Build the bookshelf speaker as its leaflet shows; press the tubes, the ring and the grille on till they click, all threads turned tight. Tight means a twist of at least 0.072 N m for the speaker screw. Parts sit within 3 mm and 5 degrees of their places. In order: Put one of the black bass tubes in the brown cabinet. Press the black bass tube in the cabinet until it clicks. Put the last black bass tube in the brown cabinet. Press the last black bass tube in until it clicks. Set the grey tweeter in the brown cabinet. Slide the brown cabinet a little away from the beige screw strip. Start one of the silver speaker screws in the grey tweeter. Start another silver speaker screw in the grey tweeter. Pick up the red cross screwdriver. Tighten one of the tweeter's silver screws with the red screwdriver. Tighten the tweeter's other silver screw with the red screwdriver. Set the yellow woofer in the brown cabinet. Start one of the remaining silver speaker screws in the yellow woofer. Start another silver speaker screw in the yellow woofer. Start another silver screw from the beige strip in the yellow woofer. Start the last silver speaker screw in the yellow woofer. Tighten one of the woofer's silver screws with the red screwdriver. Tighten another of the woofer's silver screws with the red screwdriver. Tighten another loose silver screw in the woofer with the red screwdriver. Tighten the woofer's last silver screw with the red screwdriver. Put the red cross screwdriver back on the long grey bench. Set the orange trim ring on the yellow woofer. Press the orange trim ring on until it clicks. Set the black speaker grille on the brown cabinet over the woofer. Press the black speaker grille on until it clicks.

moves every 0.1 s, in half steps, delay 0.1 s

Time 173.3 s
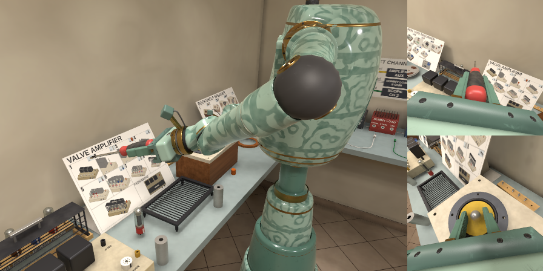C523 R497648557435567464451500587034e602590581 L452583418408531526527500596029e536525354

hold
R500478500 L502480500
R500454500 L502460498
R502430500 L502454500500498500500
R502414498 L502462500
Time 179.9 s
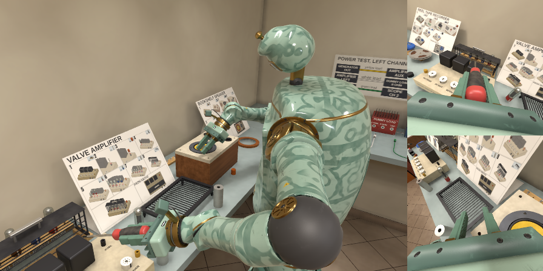C523 R495639528435567464452501587034e592616584 L451627389408531525526500596029e532566326

hold
hold
hold
E487500
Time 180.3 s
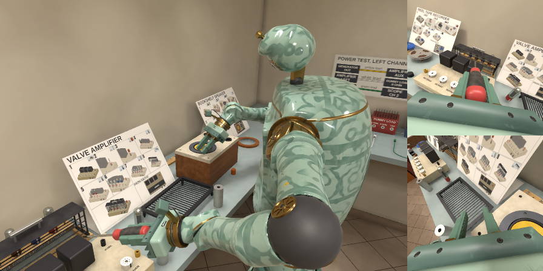C523 R495639528435567464451501587034e592616584 L451627389408531525526500596029e532566326

E461500
L500500500 E427500
E395500
E374500
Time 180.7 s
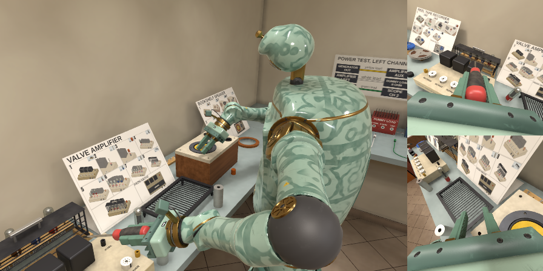C523 R495639528435567464451501587034e592616584 L451627389408531525526500596029e532567326

E367500
E376500
E399500
E434500
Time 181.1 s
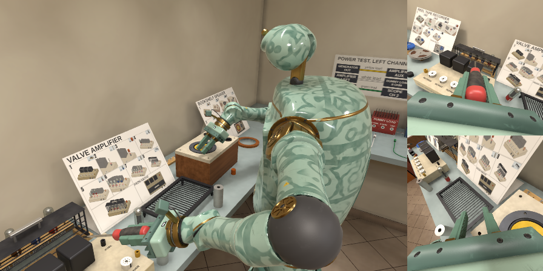C523 R495639528435567464451501587034e592616584 L451627389408531525526500596029e532567326

hold
hold
hold
hold
